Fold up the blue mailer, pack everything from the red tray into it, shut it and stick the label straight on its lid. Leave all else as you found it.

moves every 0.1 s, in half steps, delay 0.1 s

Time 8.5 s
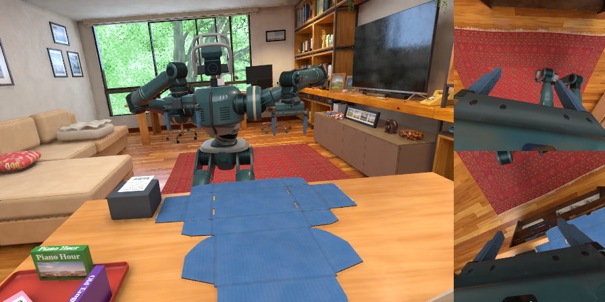C517 R453551494500600501599500486110e398524535 L559565508499600500401499515110e604511568

hold
R500496500 L500496500
R500486500e500486500 L500486500e500486500
R500472500e500470500 L500472500e500470500
R500458500e500460500 L500458500e500460500
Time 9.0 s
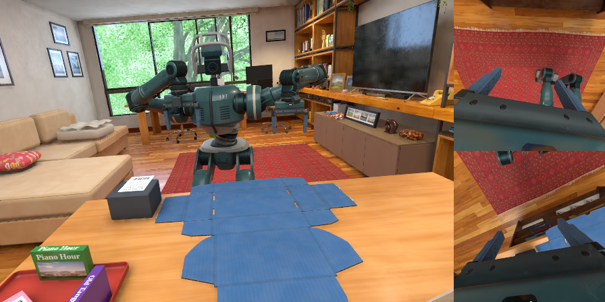C517 R454548494500600501599500486110e398523535 L559562508499600500401499515110e604510568

R500450500e503454500 L500450500e499456502
R500454500e502456501 L500454500e499458502
R500460500e500462500 L500460500e500462500
R500464500e500464500 L500464500e500462500
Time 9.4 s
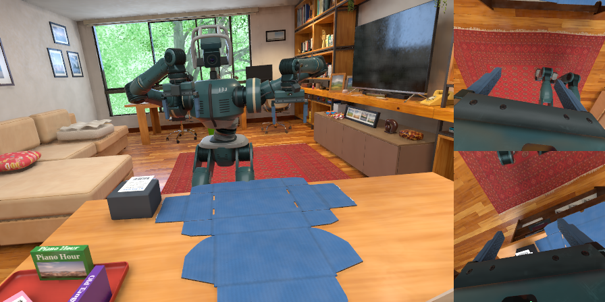C517 R453537494500600501599500486110e398511535 L559551508499600500401499515110e604499569

R500464500e500462500 L500462500e500462500
R500462500e500462500 L500462500e500462500
R500462500e500462500 L500462500e500462500
R500464500e500464500 L500464500e500462500
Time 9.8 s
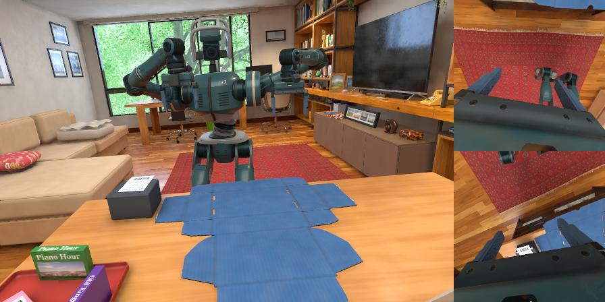C517 R454528494500600501599500485110e398502535 L559543508499600500401499515110e604490569

R500464500e500464500 L500464500e500462500
R500462500e500462500 L500464500e500462500
R500464500e500462500 L500464500e501464498
R500472500e496466499 L500472500e501466498
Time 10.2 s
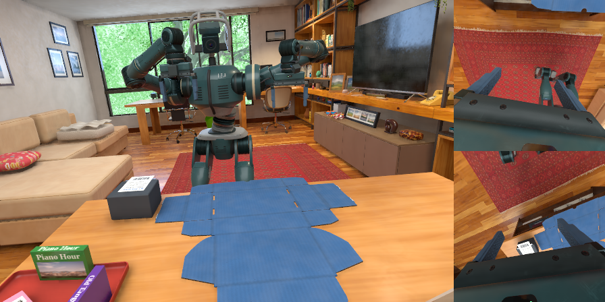C517 R454520494500600501599500486110e398494535 L559534508499600500401499515110e604482569

R500488500e496482499 L500486500e501478498
R500498500 L500498500
hold
hold
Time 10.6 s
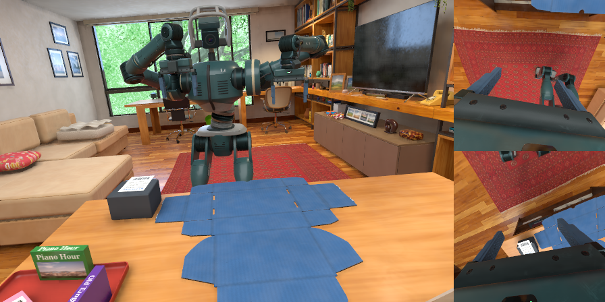C517 R454519494500600501599500486110e398492535 L559533508499600500401499515110e604479568

hold
hold
B503502501
B511505504
B520509507
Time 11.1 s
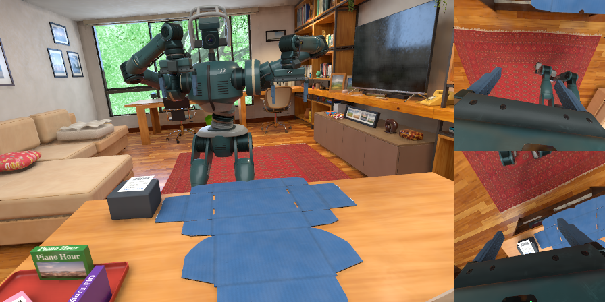C517 R454519494500600501599500486110e398492535 L559533508499600499401499515110e604479568

B530514511
B539519514
B545522516
B550525518
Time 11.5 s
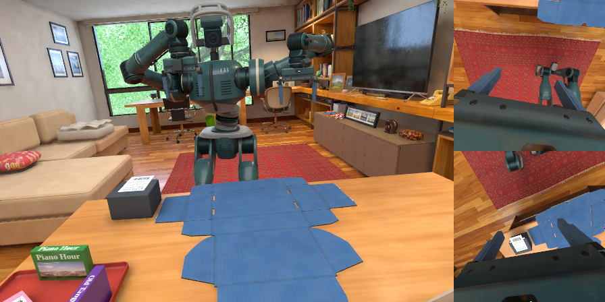C517 R463519477500600501599500489110e407492512 L568533495499600499401499511110e612479555

B554527520
B557528521
B559529522
B558529522
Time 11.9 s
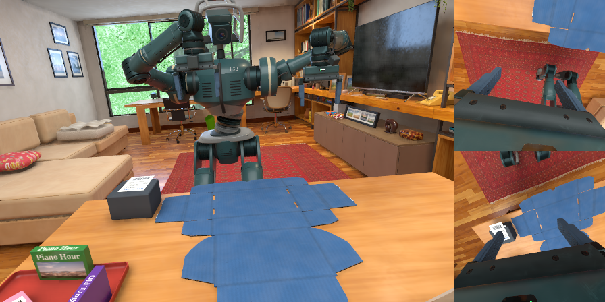C517 R480519450500600501600500496110e423492481 L583533475499600499400499505110e624479537

B556528521
B552525519
B547522517
B541520515
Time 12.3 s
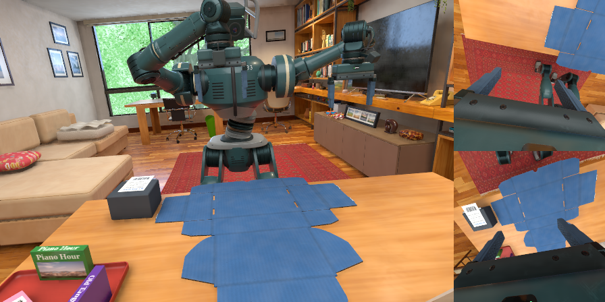C517 R499519424500600501600500502110e439492453 L600533455499600500400499498110e636479521

B532516512
B524512509
B515507506
B506503502
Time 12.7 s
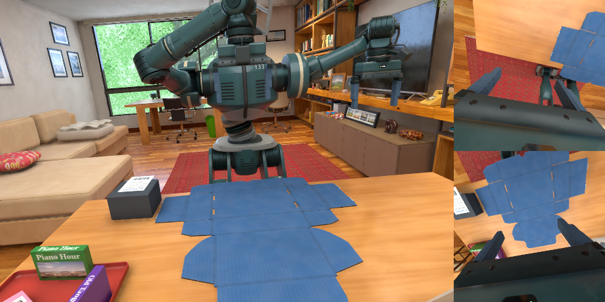C517 R510519411500600501600500505110e448492440 L610533445499600500400499495110e643479513

hold
hold
hold
hold
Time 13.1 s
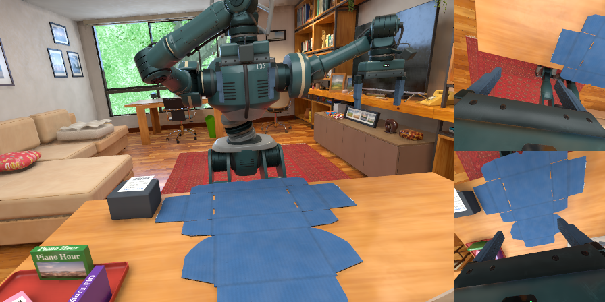C517 R510518411500600501600500505110e448492440 L610533445499600499400499495110e643479513

hold
hold
hold
L501502498
L502506494497496500500
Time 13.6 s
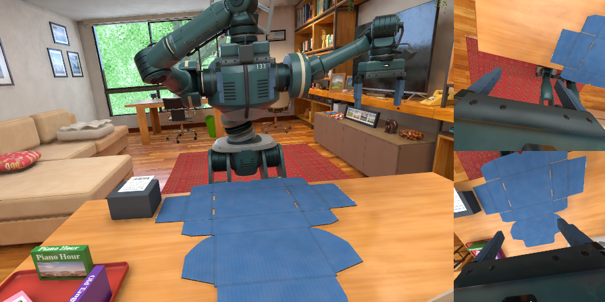C517 R510519410500600501600500505110e448492440 L611533445499600499400499495110e643479513

L504510485492492501500
L506514479486488502500
L508518473482486504500e507514511
L509522466479482504500e507514513
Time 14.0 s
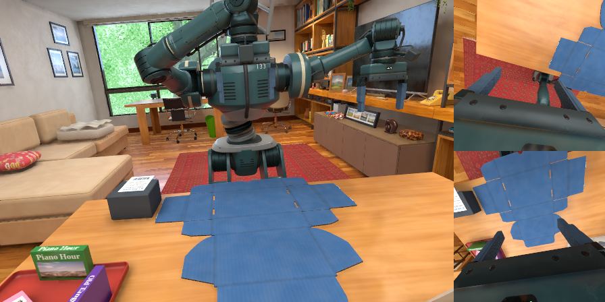C517 R511519410500600501600500506110e448492440 L612536441498599490401497487110e644482514

L509524459473480505500e507520511
L511524450469480506500e510528513
L511520445464478510500e510532513
L510516439460478512500e512538514
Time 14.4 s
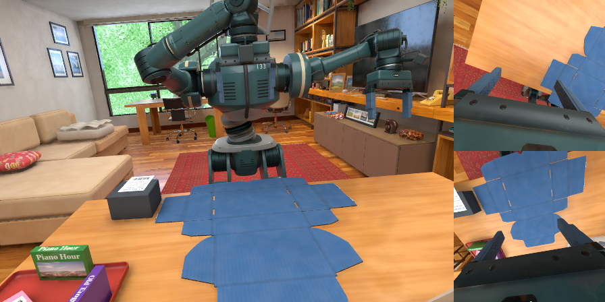C517 R510519410500600501600500505110e448492440 L615541430497595468405487472110e646487517

L508506432456482514500e512542514
L508494425450486514500e510546510
L509478418443490514500e510550513
L509458415436498510500e508560509
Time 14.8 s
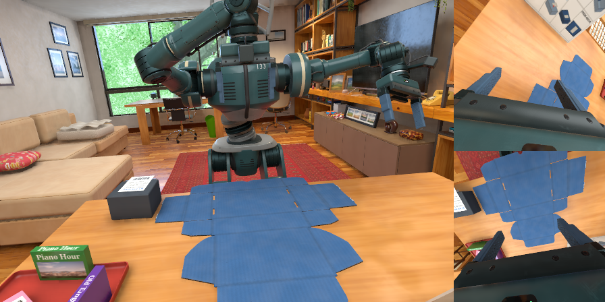C517 R510519410500600501600500505110e448492440 L617540414494576435410467470110e648496519

L506436415432504505500e508564506
L506418421430508501500e506560499
L506406431429512493500e504558495
L501396444428516484500e499560489
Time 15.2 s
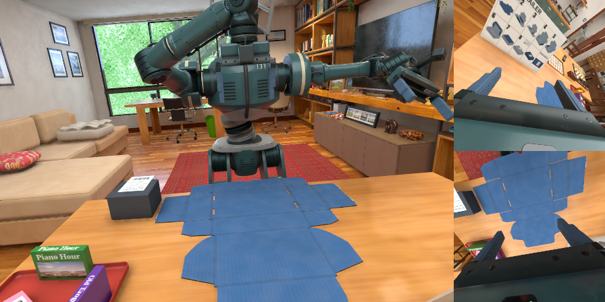C517 R510519410500600501600500505110e448492440 L619524397488534407409458496110e649509520

L494394459431518478500e495560481
L487400472433520472500e493560479
L475406483434520468500e491556473
L461420495439520464500
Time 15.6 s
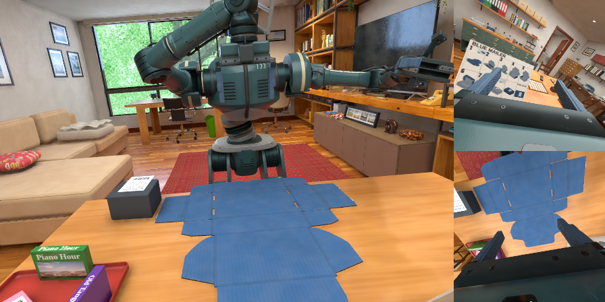C517 R510519410500600501600500505110e448492440 L617504391478493403405479523110e648519517

L448438502444522461500
L439456506448524456500
L431480507455524454500e482536458
L428502504462522455500e479534455
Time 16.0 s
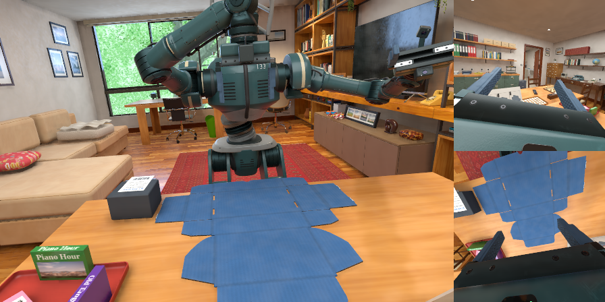C517 R511519410500600501600500505110e448492440 L602492391451465420413528542110e644531506

L424526499467520451500e478530454
L422548492474518449500e477524451
L426568484480516448500e476522453
L429588477483514448500e476516453
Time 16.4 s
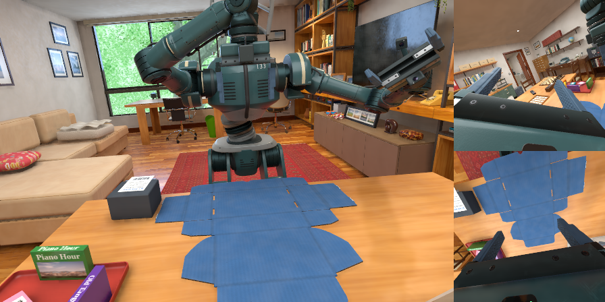C517 R510519410500600501600500505110e448492440 L587500390430472435435562543110e641536498

L433604475488514447500e478508457
L439614474491512447500e478506460
L450618476493510448500
L459614481494510452500
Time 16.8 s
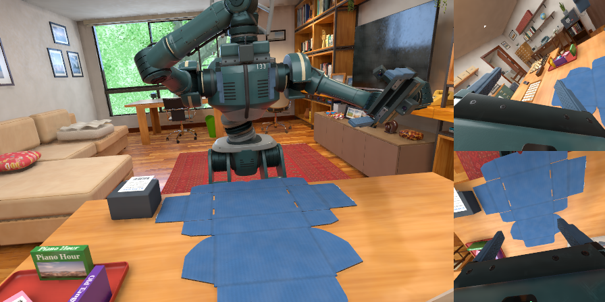C517 R510519410500600501600500505110e448492440 L571527384417502445475588541110e634539486

L468604485497510459500
L477588490497508465500
L482574494498508470500
L488558496497508478500
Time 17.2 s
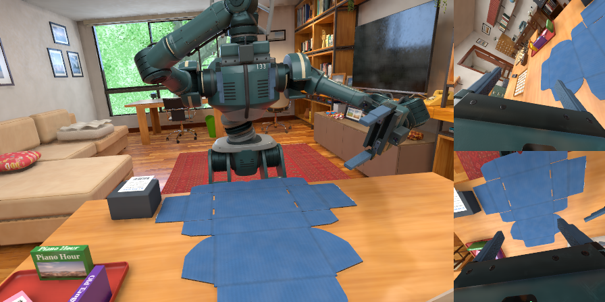C517 R510519410500600501600500505110e448492440 L566545382416522450500592540110e631540482

L491544498498506483500
L496528499499502489500
L497514500499500494500
L500504500500500497500
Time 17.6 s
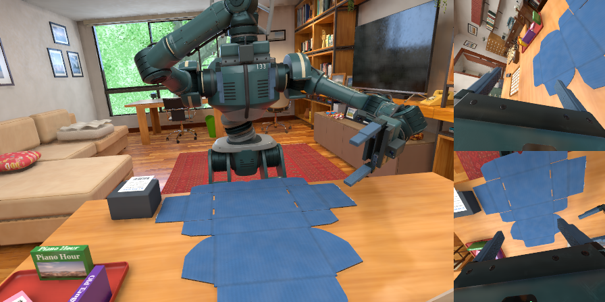C517 R510519410500600501600500505110e448492440 L564554381417531453513592538110e629540479

hold
hold
R494516488501526498488e485486506 L481524511502512484480
R486534476501556498472e473474512 L463552521503526467460
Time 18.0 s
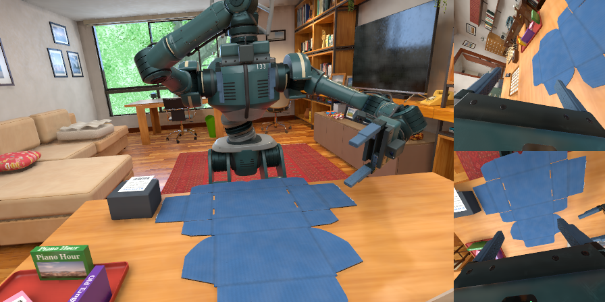C517 R510520409500600501600500497108e447491440 L563556382417536457519590538107e629539478

R478546467502572497500e470478512 L456576529504538450460
R473552463502582497468e475496506 L464592536506546434460
R470554464502586497500 L490590533507546427460
R469556465502586497470 L517578526507542424460
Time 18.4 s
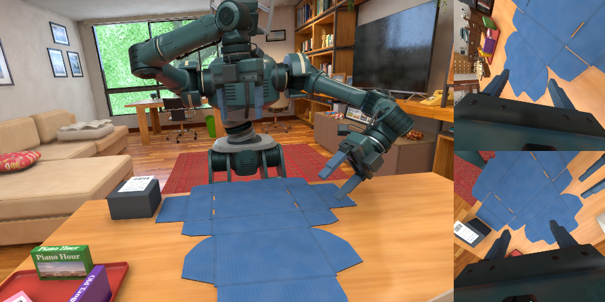C517 R504531402503600502581499441072e441489442 L556575389433572484567568528071e622534467

R468558467502586497500 L544562519508536419460
R466558468503586500471 L562540508505532420460
R464560471503586500500 L572516499503524426460
R463562473503586500473 L569500493501518437460
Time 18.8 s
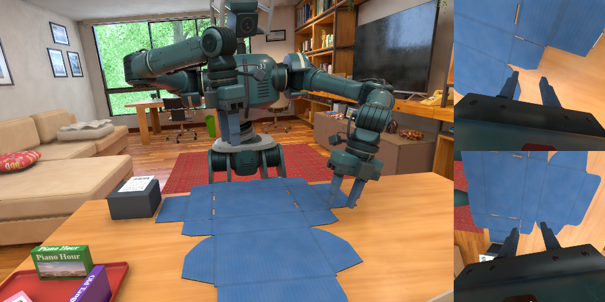C517 R498543396504600502534500406040e438494441 L566584392477597498597523510039e615527459

R460562476503586500500 L541496494501510463465
R457562477503586502480 L512498497
R455562480503586502500
R454564481502586501491e478520505
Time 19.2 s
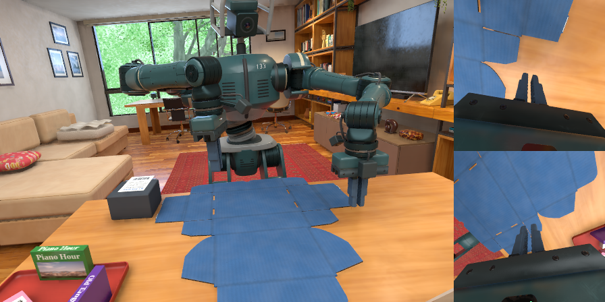C517 R489557390504600502469503405005e433500442 L574583391501600500600499504003e611522455

R451566484500586503500
R449566487502586504500
R447566489500586503500
R445566492500584503500
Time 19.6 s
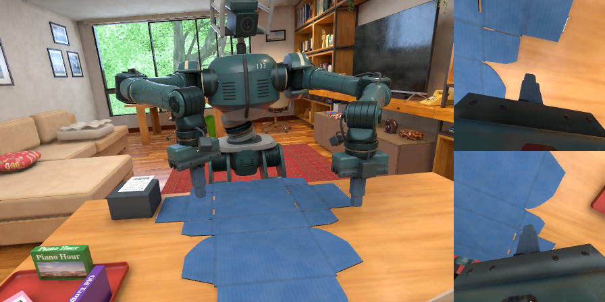C517 R478571387502600501417503444000e428506443 L574583391500600500600500505000e611522455

R451560497500576503500
R460546499500562503500
R477526500500536503500
R493508499499512502500
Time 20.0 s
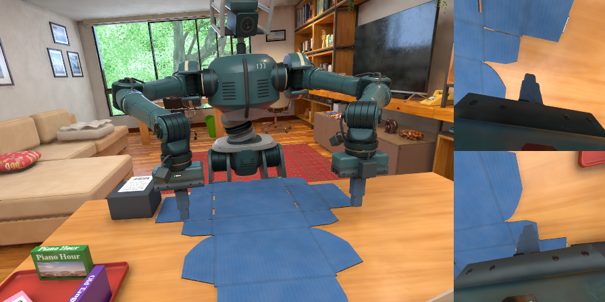C517 R467583386500600500400500495000e424511445 L574583391500600500600500505000e611522455

hold
hold
R507512511 L476512511
R515524522 L449526523
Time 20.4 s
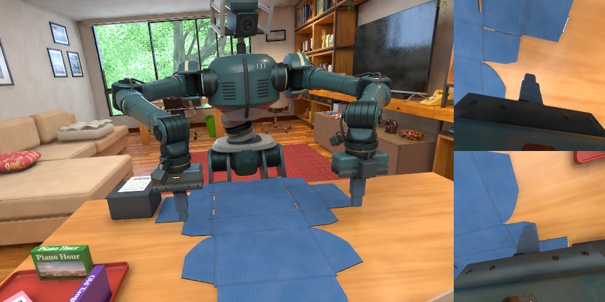C517 R468584386500600500400500496000e424511445 L573583391500600500600500505000e611522455

R522534530 L431532529
R522536530 L428534530
R515536522 L449534523
R509532512 L473530512
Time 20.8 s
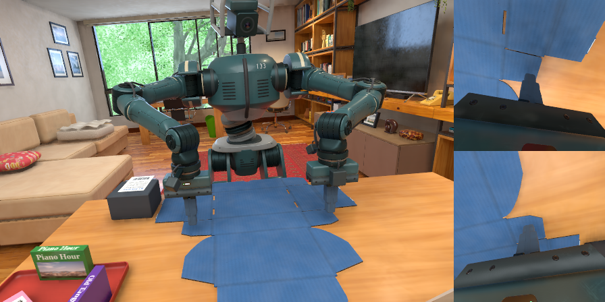C517 R472592393500600500400500496000e423515446 L558592398501600500600499505000e606526454

R505524504 L490524503
R500520500 L497522500
R499514502 L502514501
hold
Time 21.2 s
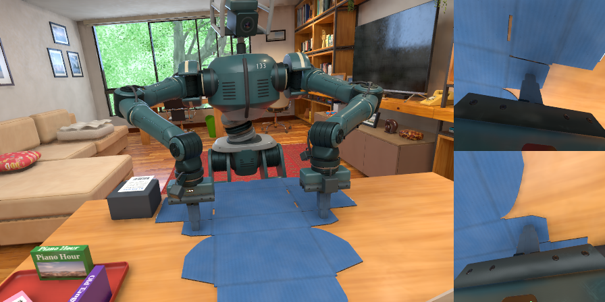C517 R473596394500600499400500496000e424517446 L557595398500600500600500505000e605528454

hold
R506510489 L509512489
R512510479 L515512478
R518512471 L521514471
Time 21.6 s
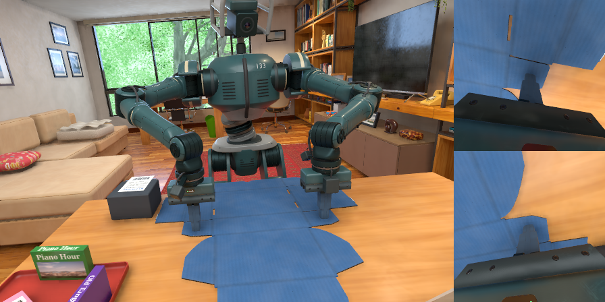C517 R473596393500600500400500496000e425517445 L557595397500600500600500504000e605528453

R519512469 L522514469
R519512469 L522514469
R518512471 L522514469
R515512478 L517514478
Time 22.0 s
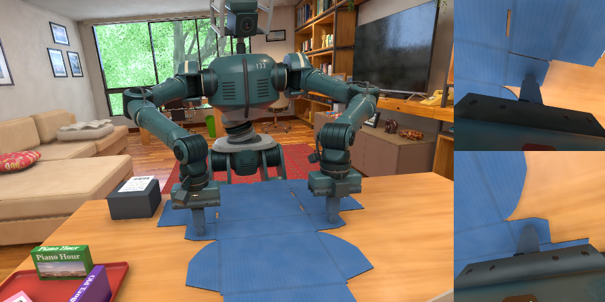C517 R477596387500600500400500495000e431518443 L561595391500600500600500504000e602528452

R508512486 L513514487
hold
R501508496 L507510495
R501490496 L507492495
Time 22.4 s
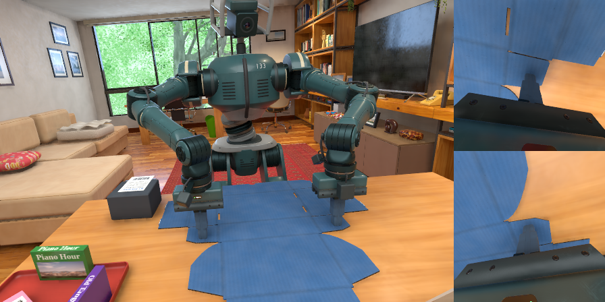C517 R478596385500600500400500495000e435519441 L562595389500600500600500504000e601528452

R497468498 L510472497
R480456502e478466503 L523458503
R462460506e464470510 L538460510
R448472507 L553470511
